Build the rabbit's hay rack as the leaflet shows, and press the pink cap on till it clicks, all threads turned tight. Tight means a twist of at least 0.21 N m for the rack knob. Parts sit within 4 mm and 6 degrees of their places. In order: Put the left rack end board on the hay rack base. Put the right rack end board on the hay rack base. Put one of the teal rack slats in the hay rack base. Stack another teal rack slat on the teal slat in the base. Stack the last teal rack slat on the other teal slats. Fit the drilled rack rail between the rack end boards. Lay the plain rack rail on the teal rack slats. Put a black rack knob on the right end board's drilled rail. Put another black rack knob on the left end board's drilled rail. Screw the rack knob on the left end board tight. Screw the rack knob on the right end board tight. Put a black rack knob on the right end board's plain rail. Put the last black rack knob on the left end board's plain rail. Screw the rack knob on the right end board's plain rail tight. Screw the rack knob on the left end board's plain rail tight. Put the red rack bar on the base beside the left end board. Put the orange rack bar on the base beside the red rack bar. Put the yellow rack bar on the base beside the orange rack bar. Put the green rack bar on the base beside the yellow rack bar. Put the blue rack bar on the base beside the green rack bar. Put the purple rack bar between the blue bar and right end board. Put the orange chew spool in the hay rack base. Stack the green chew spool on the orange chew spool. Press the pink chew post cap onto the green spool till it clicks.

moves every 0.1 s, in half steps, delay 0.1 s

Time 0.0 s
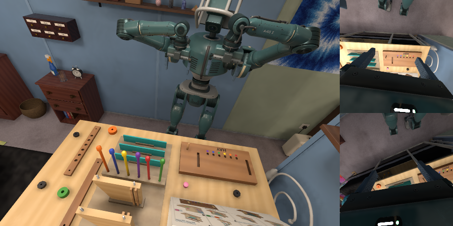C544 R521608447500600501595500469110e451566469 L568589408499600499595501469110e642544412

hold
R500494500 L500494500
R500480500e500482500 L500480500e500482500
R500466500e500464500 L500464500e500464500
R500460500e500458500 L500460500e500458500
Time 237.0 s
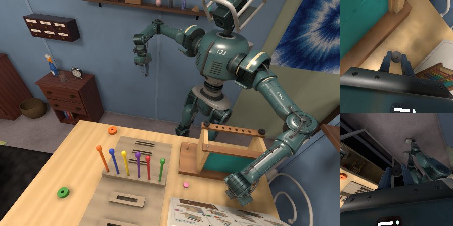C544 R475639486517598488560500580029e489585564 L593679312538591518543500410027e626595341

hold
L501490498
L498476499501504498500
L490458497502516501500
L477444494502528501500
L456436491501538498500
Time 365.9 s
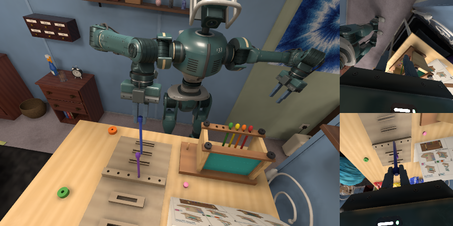C544 R485597337496596472600502490017e441558409 L642610400480598495522500403039e688581463

R594458536496466502500e527472488
R596460537493466502500e530470488
R597462538493466502500e534470486
R597466538495464503500e540470485
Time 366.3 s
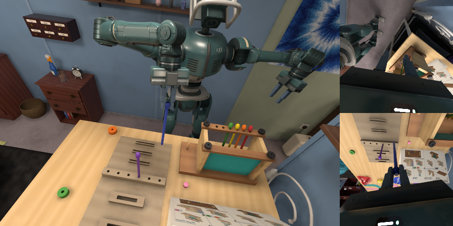C544 R509586346502595467598504519017e447552406 L642610400480598495522500403039e688581463

R598470541495462503500
R599472542495462503500
R598476544495464503500
R599480545493464505500e555470485
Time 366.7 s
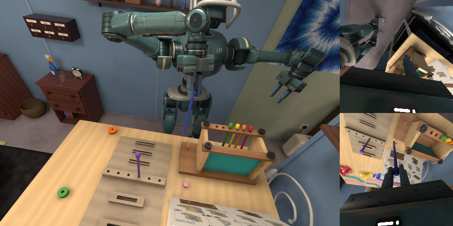C544 R531579355509593465589509545017e457545403 L642610400480598495522500403039e688582463

R598484547493462505500e558470487
R599490549493462505500e561476487
R599496552493464505500e564480487
R593502553495466506500e567482489
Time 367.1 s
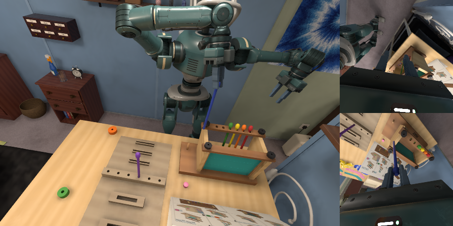C544 R550576365514592464574514566017e470539399 L642610400480598495522500403039e688582463

R590508553495468506500e566484491
R583514550495472503500e563490491
R564516542498478503500e551494494
R539512528499486502500
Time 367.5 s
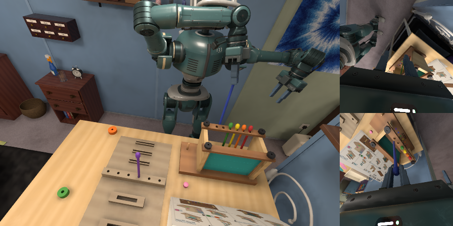C544 R572579378519591464554521582017e485535397 L642610400480598495522500403039e688581463

R522506514499494502500
R508504506
hold
hold
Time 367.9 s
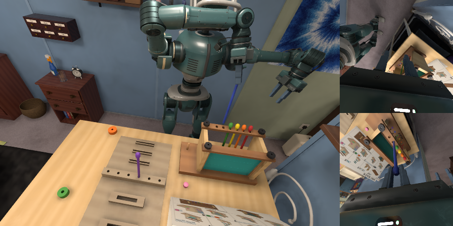C544 R576580381520591464550522584017e491535397 L642610400480598495522500403039e688582463

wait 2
R501506493498498499500
R500512487500496497500
R500516487
R500518490
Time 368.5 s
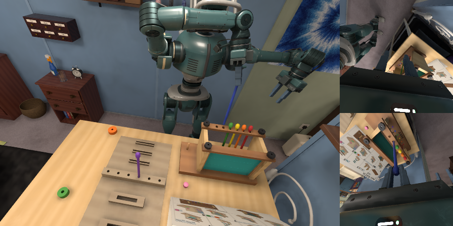C544 R576581379521591464549522585017e490536396 L642610400480598495522500403039e688582463

R499518494
R500514497
R500508500
R500504500
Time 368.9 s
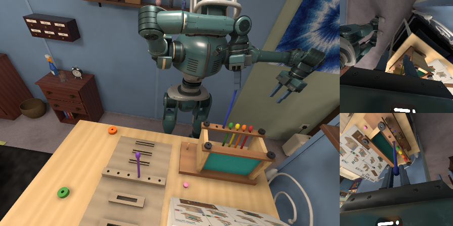C544 R576585378521591465549522585017e490538395 L642610400480598495522500403039e688582463

hold
hold
R500510497
R499524494
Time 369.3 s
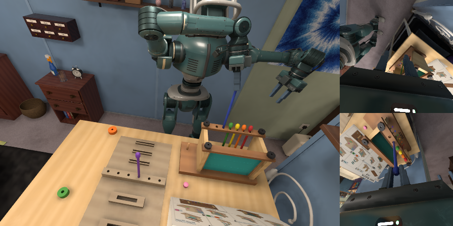C544 R576585378521591465549522585017e490538395 L642610400480598495522500403039e688582463

R499544489
R498562483
R496572482e498524483
R496572482503500500500e500526484
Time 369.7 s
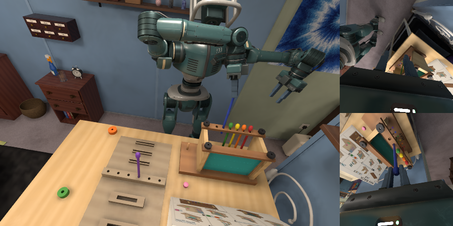C544 R576593376521591465549522585017e489542392 L642610400480598495522500403039e688582463

R498572483
R498572483
R498572483
R498566483
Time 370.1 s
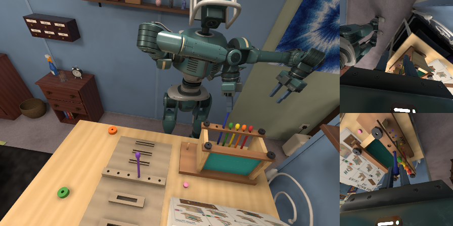C544 R575611372521592466549520585017e490548388 L642610400480598495522500403039e688582463

R499548489
R498532493
R498514499
R498504499
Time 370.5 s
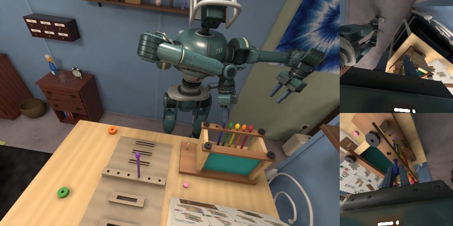C544 R575622369522591466549520585017e490554385 L642610400480598495522500403039e688582463

R500500500502500501500
hold
hold
hold
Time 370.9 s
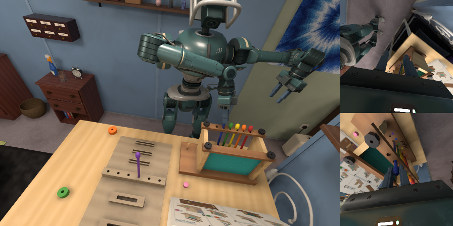C544 R575623369521592466548520585017e491554385 L642610400480598495522500403039e688582463

R498500499
R500502497502500501500
R500506497502500504500
R501508498502502507500
R501508498
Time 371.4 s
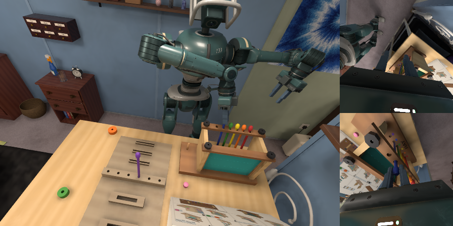C544 R575624369520592467548520585017e491555385 L642610400480598495522500403039e688582463

R501508498502500504500
R500510497
R500514497
R500516497
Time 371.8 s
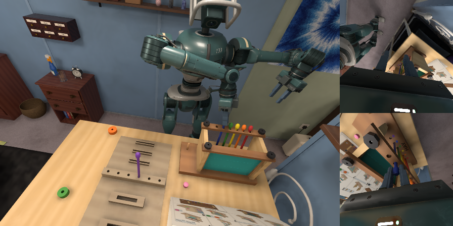C544 R575626368517593468548520585017e493556384 L642610400480598495522500403039e688582463

R500512497
R498506499
hold
R500500500
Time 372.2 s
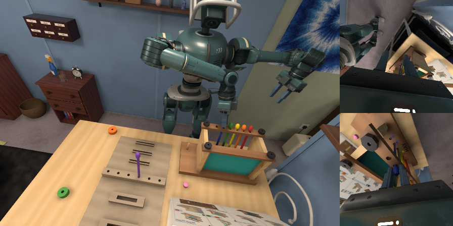C544 R575628368517593468548520585017e493557384 L642610400480598495522500403039e688582463

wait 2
R498504499
R498506499
R500506497
R498508499
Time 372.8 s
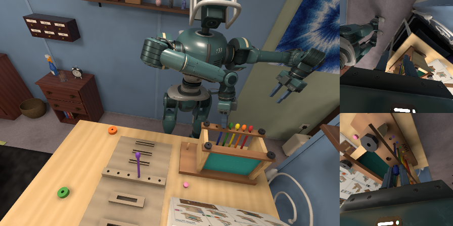C544 R575629367517593468548520585017e493557383 L642610400480598495522500403039e688582463

hold
hold
R500504500500502500510
hold
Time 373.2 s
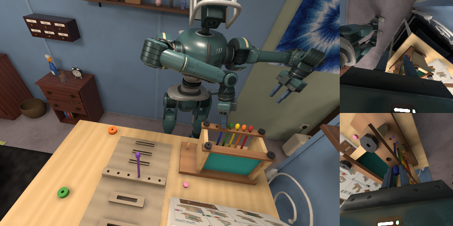C544 R575629367517593468548520585017e493558383 L642610400480598495522500403039e688582463

R500504500502500501500
hold
R500498503
R501486506e501484506
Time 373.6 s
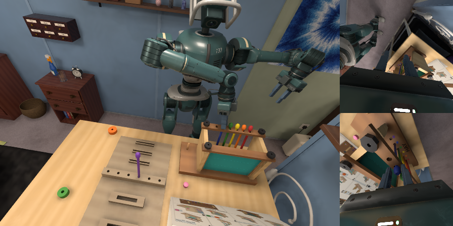C544 R575629367517593468549520585026e494558383 L642610400480598495522500403039e688582463

R502468507
R501454508
R491450505
R476454499
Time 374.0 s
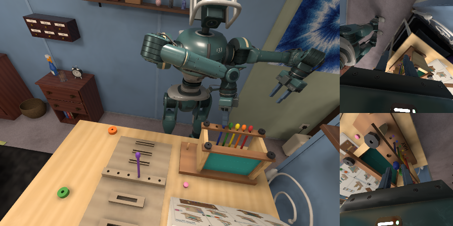C544 R575623368517593468548520585027e493554385 L642610400480598495522500403039e688582463

R453462486501504498500
R428468472501514496500
R412476464502526494500
R405484459505536491500
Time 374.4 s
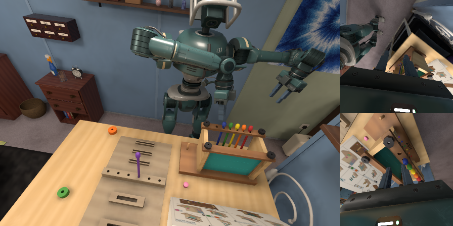C544 R565614365517593468553519583027e482551388 L642610400480598495522500403039e688582463

R402490456505540491500e421506527
R401494455506542492500e428506530
R401498455506542492500e434512529
R401500455505542494500
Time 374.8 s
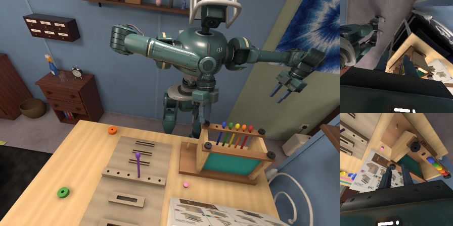C544 R544612356513593467576512564027e464553393 L642610400480598495522500403039e688581463

R401502455505542494500
R401502455505542494500
R401504455507540495500
R402506456505540497500e466514524
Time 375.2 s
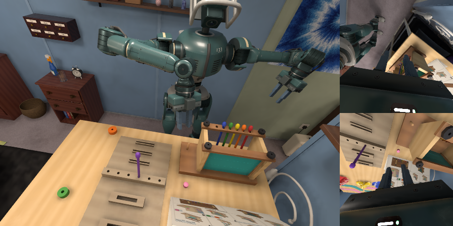C544 R521612346508594467593505537027e451557400 L642610400480598495522500403039e688581463

R402506456505540497500e473510522
R401504455505540497500e478512516
R405506459507536498500e484512510
R413506462506532499500e489510507
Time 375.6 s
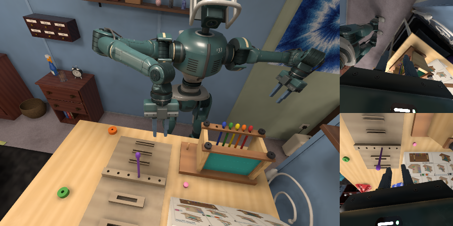C544 R500613336502596470600501507027e444560404 L642609400480598495522500403039e688581463

R431504469503526500500e495506503
R455502480502518501500
R476500489500510500500
hold
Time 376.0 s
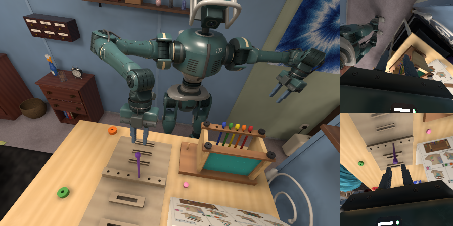C544 R484614329497597474599500487027e443562405 L642610400480598495522500403039e688582463

hold
hold
hold
hold
R501510498500500500507
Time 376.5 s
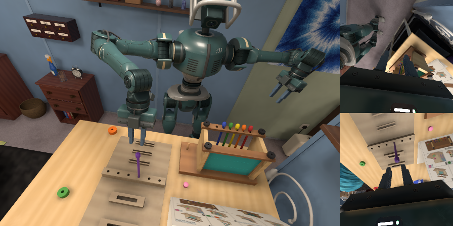C544 R483614329496596474599500486027e443562405 L642610400480598495522500403039e688582463

R502524497
R503542492502500501500
R503554487
R500556487
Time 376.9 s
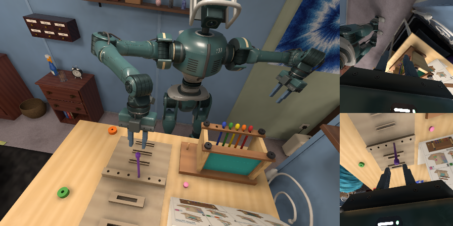C544 R483618328496596474599500486034e443564404 L642610400480598495522500403039e688582463

R499550489
R499534492
R499524494
R501512496
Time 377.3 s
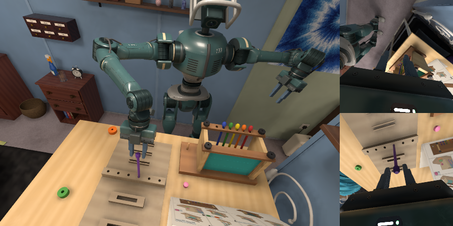C544 R483630326496597475599500486034e444568402 L642610400480598495522500403039e688582463

hold
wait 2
R500498500500500500466
hold
R500500500
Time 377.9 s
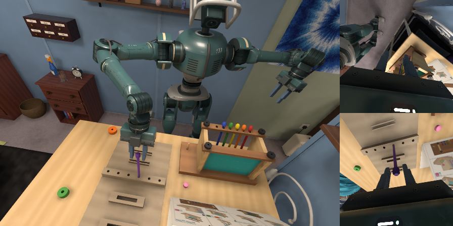C544 R483631325496597474599500486034e445568401 L642610400480598495522500403039e688582463

hold
hold
hold
R500494500
R500484500
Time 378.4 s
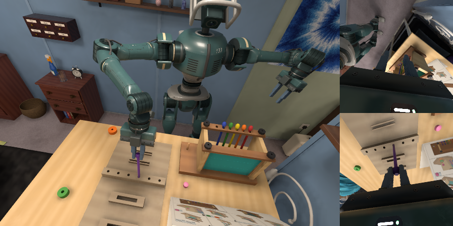C544 R483631325496597474599500486017e445568401 L642610400480598495522500403039e688582463

R500468500
R500456500
R503450502500496500500
R510448503497492500500e502476507
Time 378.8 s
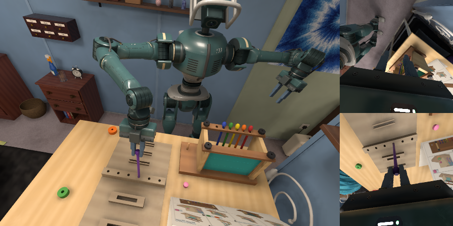C544 R483625325496597474599500486017e445566402 L642610400480598495522500403039e688582463

R524444509496488499500
R545438517494482501500
R561436525493480502500
R571436530493480502500
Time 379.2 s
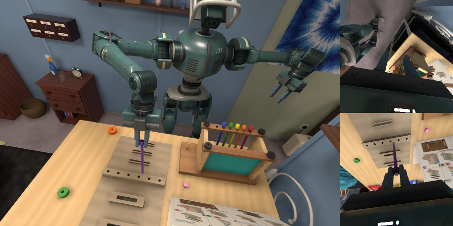C544 R489612327498596471600500495017e445561403 L642610400480598495522500403039e688582463

R577440535494478501500
R580444535494478501500
R581446536495480503500e529462495
R580446537495480503500e534458496
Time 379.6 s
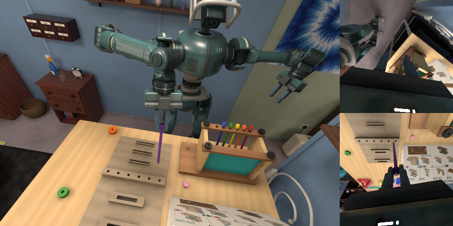C544 R506599334502594466599502512017e449555403 L642610400480598495522500403039e688582463

R580450540495480503500
R580452540495478503500
R579456542495478503500
R579458545495478503500
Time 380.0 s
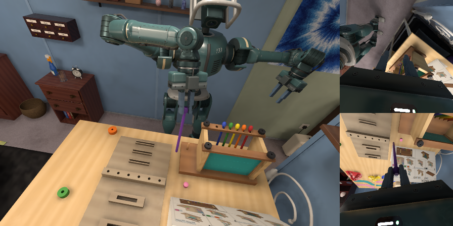C544 R524587343505593463596506527017e457547401 L642610400480598495522500403039e688582463

R582460551495476503500
R582468554495476503500e546464500
R580474557493478505500
R576482562495478506500
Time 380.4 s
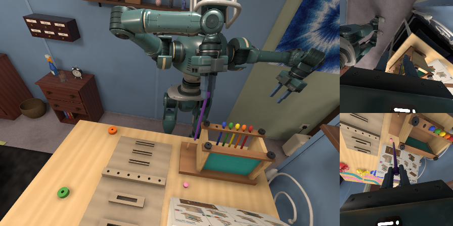C544 R542578354509591460589510544017e467540401 L642610400480598495522500403039e688581463

R575492566496478505500
R574502571496478505500
R566508572496482505500e546476506
R557514567498486503500e544478509
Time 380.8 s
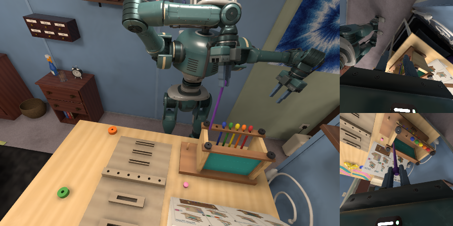C544 R556576367512590458582515556017e478534401 L642610400480598495522500403039e688581463

R543516552499490502500
R527514534500494500500
R514508518
R505502507500498500500
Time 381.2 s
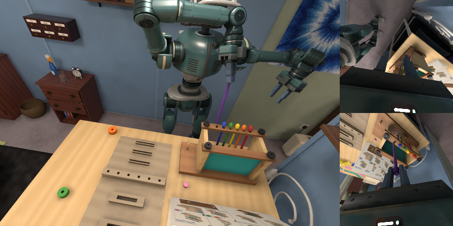C544 R568579381513590458575519563017e486530402 L642610400480598495522500403039e688582463

hold
hold
hold
hold
R501508493503500500500
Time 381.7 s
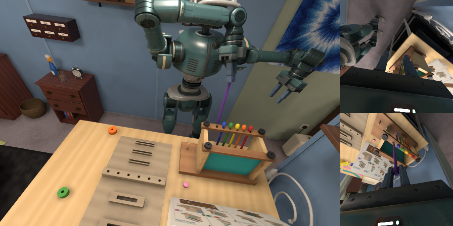C544 R569580382514590458575519564017e486530402 L642610400480598495522500403039e688582463

R503514487
R501518486503500500500
R500518490
R499518494501500498500
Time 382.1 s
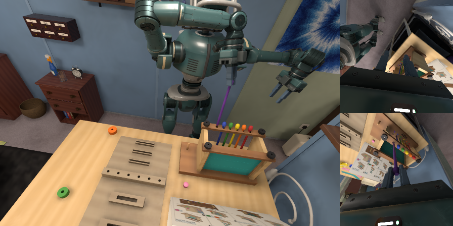C544 R569583379514590460575517564017e486532400 L642610400480598495522500403039e688582463

R500516497
R500510497
hold
hold
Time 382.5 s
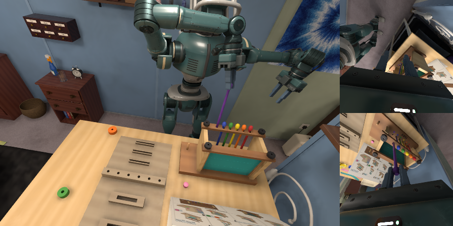C544 R569585379515591460575516564017e486534399 L642610400480598495522500403039e688582463

hold
R500510497
R499524494
R499546489
R497562485e502518484
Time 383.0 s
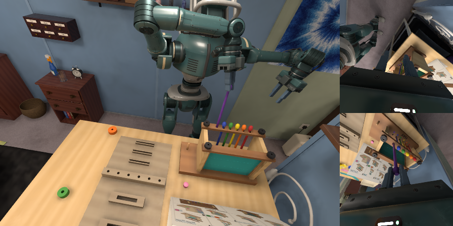C544 R569588378515590460575516564017e486535398 L642610400480598495522500403039e688582463

R496572482503500500500e504520482
R498572483e505526481
R498574483
R496572482
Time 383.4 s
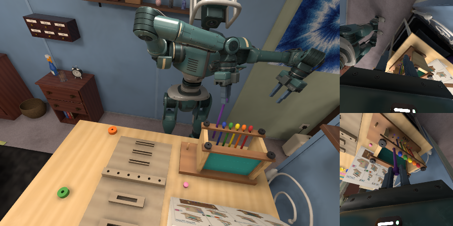C544 R568603374515591461575515564017e487539394 L642610400480598495522500403039e688582463

R496568482
R497566485502500501500
R499550489
R498534493
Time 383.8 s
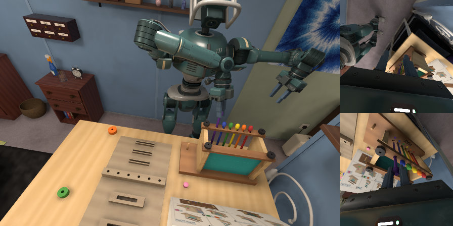C544 R568619371514591462575515564017e488547389 L642610400480598495522500403039e688582463

R500516497
hold
R500498500
hold
hold
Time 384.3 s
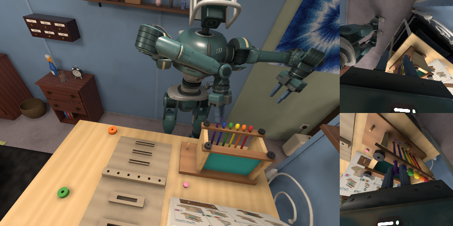C544 R568623370514591462575515564017e489549388 L642610400480598495522500403039e688582463

hold
R500506497
R500512497
R500514497
R500516497
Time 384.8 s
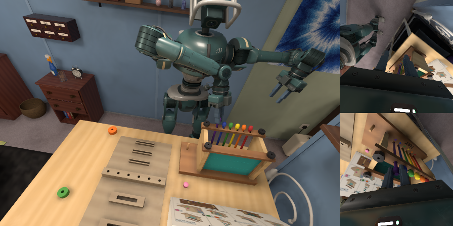C544 R568625369514591462575515564017e489550387 L642610400480598495522500403039e688582463

R500516497
R500514497e508500499
hold
hold
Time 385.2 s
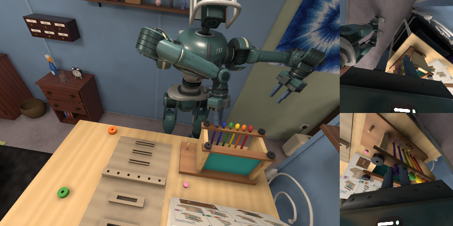C544 R567628369514591462575515564017e490551387 L642610400480598495522500403039e688582463

R500500500
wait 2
R500504500
R500506500
R498508499
R500506497
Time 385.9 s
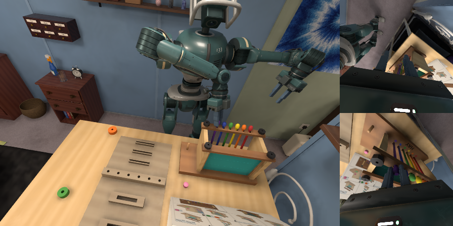C544 R567628368514591462575515564017e490551387 L642610400480598495522500403039e688581463

hold
R500502500
hold
hold
R500500500502500501510
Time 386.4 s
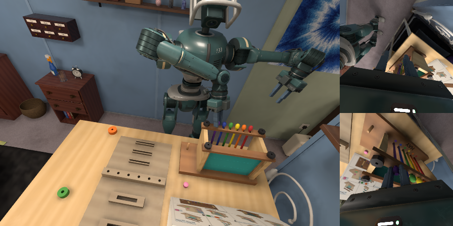C544 R567629368514591462575515564017e490551386 L642610400480598495522500403039e688581463

hold
hold
hold
R499494502
R499482504
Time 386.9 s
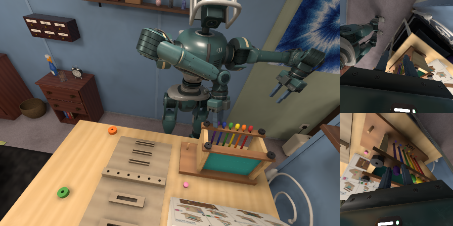C544 R567629368514592462575515564027e490551386 L642610400480598495522500403039e688581463

R501468508500502500500
R501456511503504500500
R493454512510508497500
R479460514517512495500
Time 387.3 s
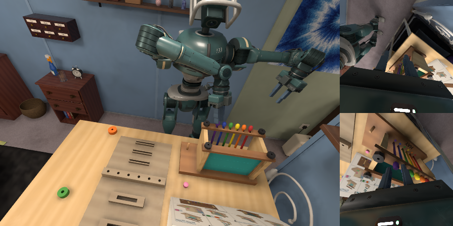C544 R567623370513592463576515563027e489548388 L642610400480598495522500403039e688581463

R456474514522518494500
R432488515528524494500
R415502517529524495500e415518517
R404514516528524497500e410524524
